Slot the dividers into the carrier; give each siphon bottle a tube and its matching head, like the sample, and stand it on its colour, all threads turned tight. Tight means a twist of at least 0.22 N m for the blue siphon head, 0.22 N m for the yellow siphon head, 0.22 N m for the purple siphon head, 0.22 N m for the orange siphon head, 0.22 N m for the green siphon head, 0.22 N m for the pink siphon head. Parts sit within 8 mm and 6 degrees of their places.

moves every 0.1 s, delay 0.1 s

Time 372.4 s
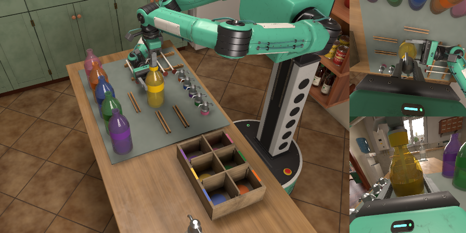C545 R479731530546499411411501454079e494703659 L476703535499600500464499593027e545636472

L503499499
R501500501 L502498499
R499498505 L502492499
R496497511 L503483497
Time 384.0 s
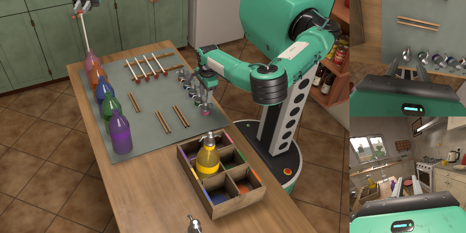C545 R405658560493500400400501507025e487667666 L531737518499600499461500592050e569652438

R502532499e500515496 L502509499e499504499
R502544499e500520495 L502513499501501500500e498506500
R502552500e500524493 L502516500
R502554500e500526491 L502518500
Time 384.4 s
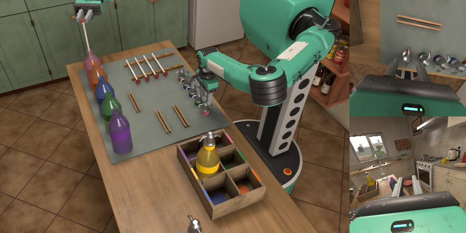C545 R405671560493500400400501507025e488672666 L531740518499600500461500592050e568654438

R502553499 L502517499
R502551499 L502516499
R502540500 L502513500
R502527500 L502511500
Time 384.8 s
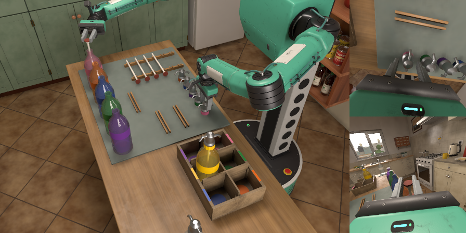C545 R405694560494500400400501506025e489683663 L531748518499600500461499592050e567659438

R502515499 L502508500
R502507499 L501504499
R502502499 L501501499
hold
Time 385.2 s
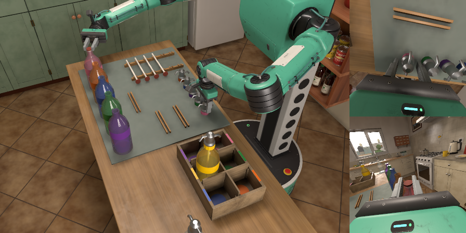C545 R405703560493500400400501507025e489688661 L531752518499600500461499592050e567661439

hold
R502498500 L501499500
R502498500500500500540 L501499500500500500460
R502497500500500500540 L501499500500500500460
R502497500500500500540 L501499500500500500460
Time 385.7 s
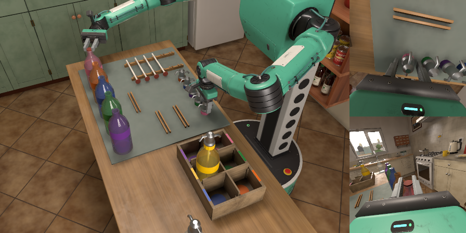C545 R405703560493500400400501507028e489688661 L531752518499600500461499592046e567661439

R502497500500500500540 L502500499500500500472
R502497499500500500532
R501496499
L501499499
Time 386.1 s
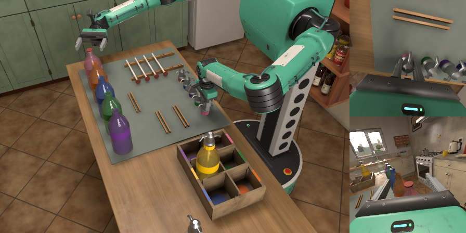C545 R405703560493500400400501507100e489688661 L531752518499600500461499592027e567661439

R502503499 L501492499
R502511499 L501482500
R502521499 L500466501
R502530499 L498454502e503473500
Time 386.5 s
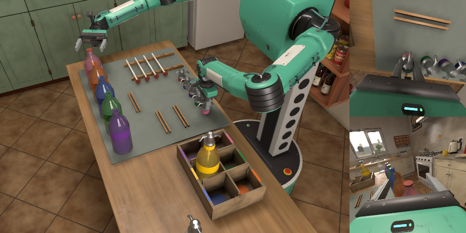C545 R405704560493500400400501507100e489689661 L531750517499600500461499592027e567659438

R502536498 L488449505499498499500e496468507
R502537498 L477450510497495498500e487470515
R501537498 L465453515496493497500e477474526
R501535498 L460459518495493497500
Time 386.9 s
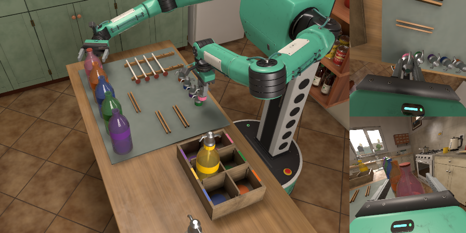C545 R405719559494500400400501506100e490696655 L526728520500600498458502591027e566647441

R502525499 L467469515496494498500
R503516499 L479479510498496499500
R503506499 L491489504499498500500
hold
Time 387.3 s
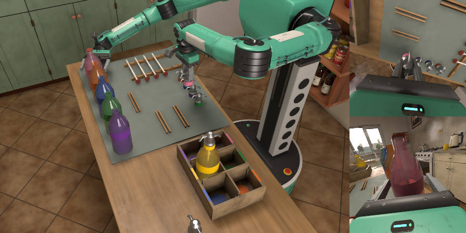C545 R404731559494500400400501506100e490701649 L512715526505600493451509587027e557639452

L501499499
hold
R501498500500500500460
R502498500500500500460
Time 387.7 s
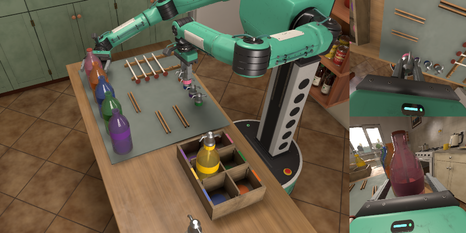C545 R405732558493500400400501507100e490701648 L511714526505600492450509586027e556639453

R503498499500500500460
R503498499500500500460
R503497499500500500490
R504492500500500500490 L499495500500499500500
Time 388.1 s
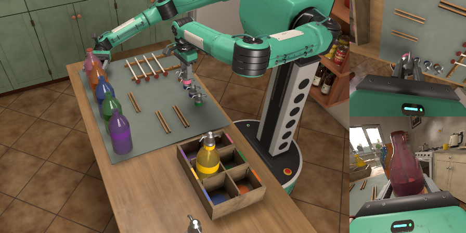C545 R404731559493500400400501507080e490701648 L511714527505600492450509586027e556639453

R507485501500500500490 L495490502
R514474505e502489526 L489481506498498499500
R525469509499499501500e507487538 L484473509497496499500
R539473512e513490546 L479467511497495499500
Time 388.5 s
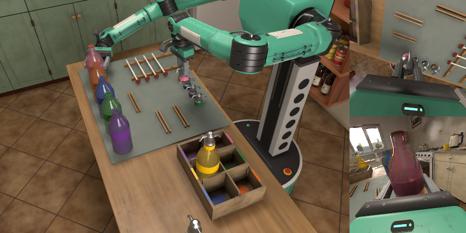C545 R407727559493501400400502507080e491699656 L508711527506599492449510585027e555637455

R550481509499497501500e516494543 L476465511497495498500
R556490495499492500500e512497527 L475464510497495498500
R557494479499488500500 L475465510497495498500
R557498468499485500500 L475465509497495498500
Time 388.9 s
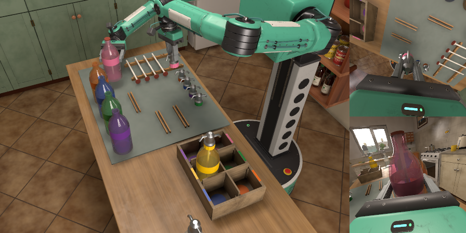C545 R429720561500500400400502500080e498695674 L496694533510599487442516580018e550631466

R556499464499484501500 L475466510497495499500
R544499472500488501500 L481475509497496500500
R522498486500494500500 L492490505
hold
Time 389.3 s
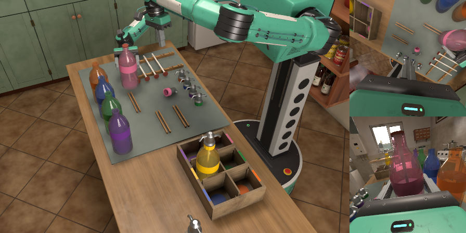C545 R447721549518500402402501482080e498697673 L487683537513598484438521576000e546626478

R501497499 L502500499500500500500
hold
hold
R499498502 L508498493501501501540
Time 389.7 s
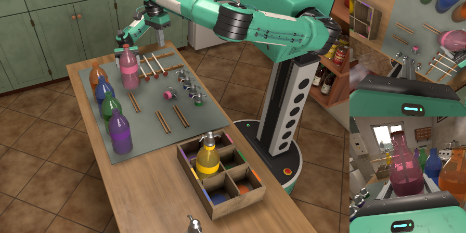C545 R448721549519500402402501481080e497697672 L486683537513598484438521575000e545626479

R494498505 L516497485501502501540
R487498509500501500500 L526496472503503502540
R481498513500502500500 L535496462504503503529
R477499516499503500500 L540496456504504503500
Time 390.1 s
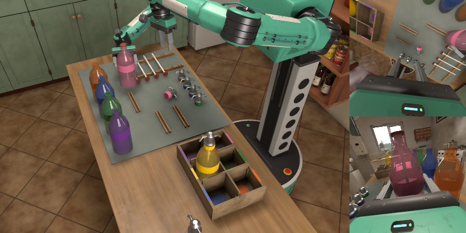C545 R444721552519500402402501481080e497697672 L494682529511598486440518578049e550625470

R475500517 L542495455505505503500
R475503518500502501500 L541495456505505502500
R478505516500502501500 L541495456504505502500
R485510511 L542495455504505503500
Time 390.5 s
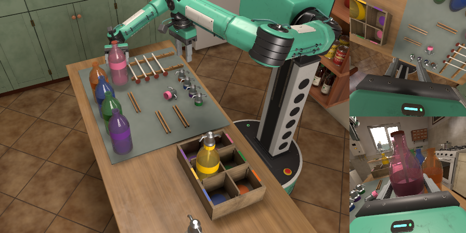C545 R433723559515500401401501485080e496697670 L510681510505600492445510583050e567625447

R493514506499501500500 L542495456504505503500
R498514502 L541495456504504502500e555511464
R501512500 L538495459504504502500e554511470
R502509499 L530496468503503502500
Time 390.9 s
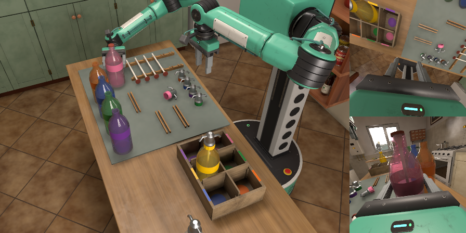C545 R429729562514499401401500486080e496700666 L527679492500600498450502587050e590629429

R502505500 L520498479502502501500
L510498491
hold
R501498500500500500500 L501499501
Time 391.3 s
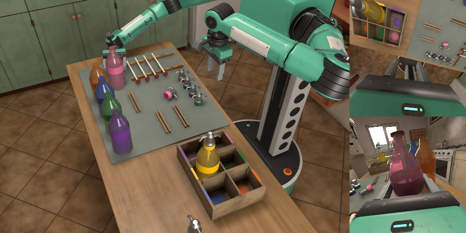C545 R429732562514499401401501486080e496701665 L534678484499600500453499588050e605633423

R501498500
R501499500500500500522
hold
R502499500500500501500
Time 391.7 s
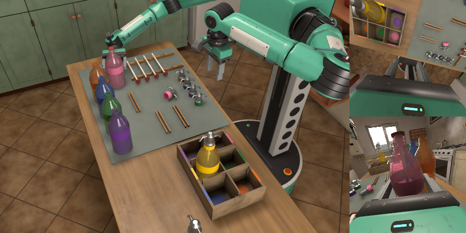C545 R429731562514499401401501486097e496701665 L534678484499600500452499588050e605633423

hold
R501499502
R500498509
R499496518
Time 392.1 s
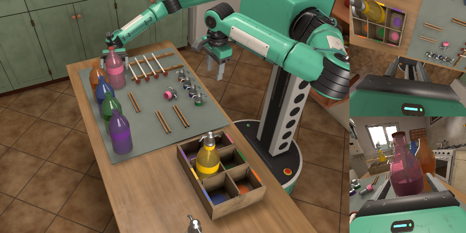C545 R429731562514499401401501486102e496701665 L534678484499600500452499588050e604633423

R497494532e502491513
R497490541501500501500
R502477537503499507500
R510463523506498513500
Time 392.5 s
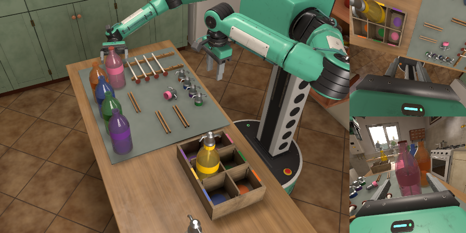C545 R427729574514500401401500486102e497698672 L534678484499600500452499588050e604633423

R517453505509497518500
R521448492510497521500
R522447486510497522500
R521447486511497522500e501465514
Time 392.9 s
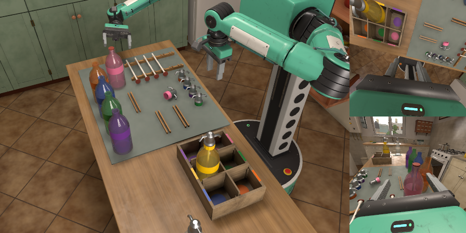C545 R434709577515517403405475481102e501685685 L534678484499600500452499588050e604633423

R522448486511496522500e499465509
R523449485511495522500
R525458484512493524500
R527467483514490525500
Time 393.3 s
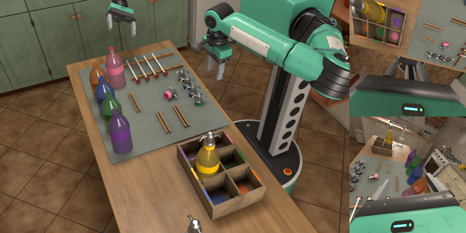C545 R442690572513535407417452471102e502671690 L534678484499600500452500588050e604633423

R529479483515487525500
R529489483515485524500
R529497483515484523500
R528501484515483522500
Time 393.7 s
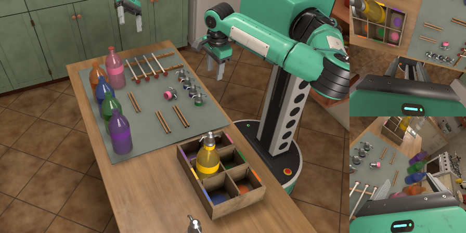C545 R455680564511560421450434443102e499662688 L534678484499600500452499588050e604633423

R528504484516483522500e487484480
R528505484516483522500e487482478
R528511484516482522500e487485477
R528519485516481520500e486490473
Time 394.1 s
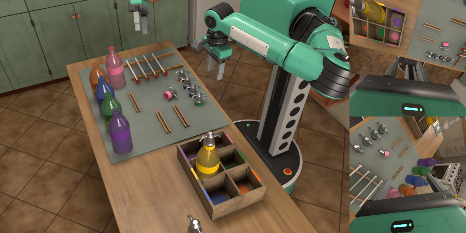C545 R465682558506577437484438423102e494655680 L534678484499600500452500588050e604633423

R527531485516480517500e485494470
R526544486516480514500e485500468
R524552488515481511500e486505469
R522554489514482509500
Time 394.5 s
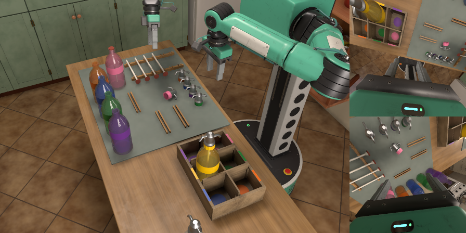C545 R478698551499592460526462411102e488653668 L534679484499600500452499588050e604633423

R521555490513483508500
R521556490513483508500
R521554490513482508500
R519551490513483507500e490513458
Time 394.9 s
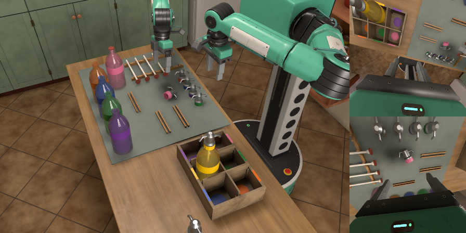C545 R486722547495597478552484416102e483658654 L534678484499600500452499588050e604633423

R515539493510488505500e494508466
R510523496506493504500
R505511499503496502500
R503505500501498501500
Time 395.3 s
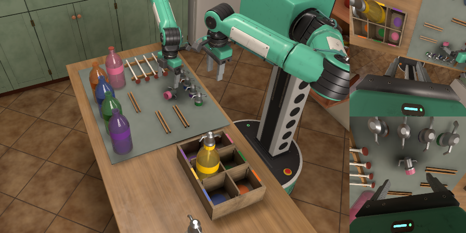C545 R492737544491599490566499425102e480662640 L534679484499600500452499588050e604633423

R501501501
hold
hold
hold
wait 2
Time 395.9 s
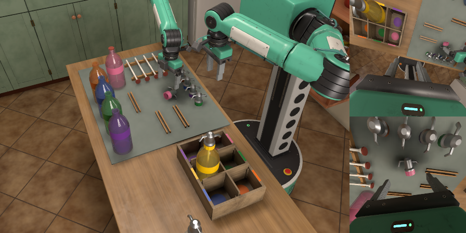C545 R492738544490599490567499426102e480662639 L534678484499600500452499588050e604633423

R500499502
hold
hold
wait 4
R501502500500499500460
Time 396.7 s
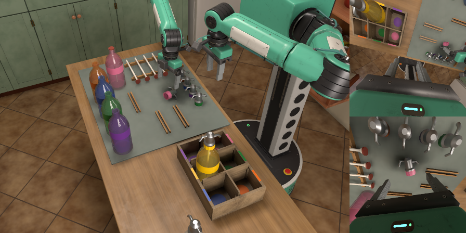C545 R492738544490599490567499426102e480662639 L534678484499600500452499588050e604633423

R501506498500499500460
R501512496500498500463
R501516495501497500500
R501518495501497500500
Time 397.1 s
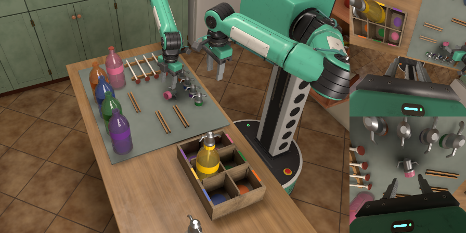C545 R492742543491599490569499427056e480664638 L534678484499600500452499588050e604633423

R501519496500498500500
R500518498
R499517499
R499517499
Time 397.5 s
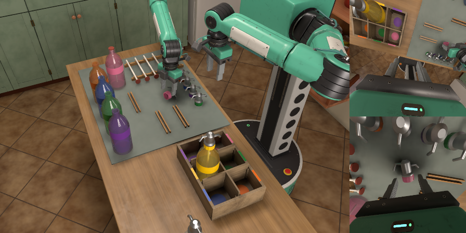C545 R491750541491599490570499429056e480668635 L534678484499600500452499588050e604633423

R499516499
R500511500
R501507500
hold
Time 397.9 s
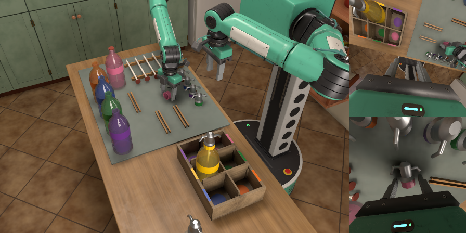C545 R491756540491599490570499429056e480672633 L534678484499600500452499588050e604633423

R500500501
hold
hold
R501499501500500500460
R501499501500500500460
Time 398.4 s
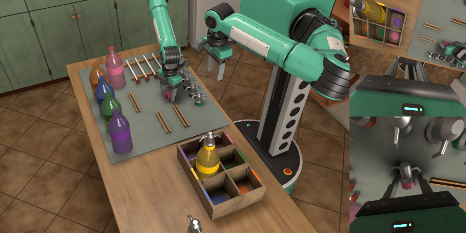C545 R491757540491599490570499429056e480673633 L534678484499600500452499588050e604633423

R501499501500500500460
R501499501500500500490
R501498500500500500490
R501492500500500500490
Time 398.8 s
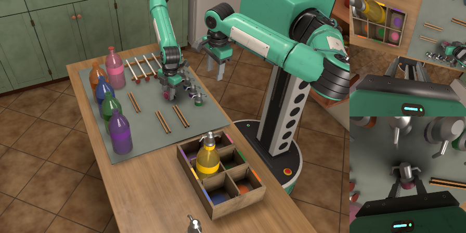C545 R491757540491599490570499429037e481673633 L534678484499600500452499588050e604633423

R501483501
R501469501
R501459501500501500500
R501457501500508498500
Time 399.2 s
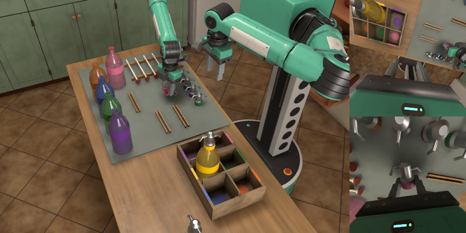C545 R491750540491599490570499429037e480669634 L534678484499600500452499588050e604633423

R501461503500516495500
R500470504500521493500e500487504
R499479504501524492500
R500483504501525491500
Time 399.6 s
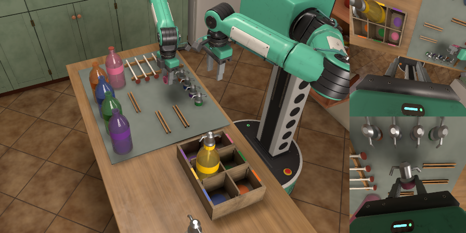C545 R491733541496600492551495414037e480662637 L534678484499600500452499588050e604633423

R500483504500525492500
R500482504500525492500
R500483504500525492500
R500483503500525492500
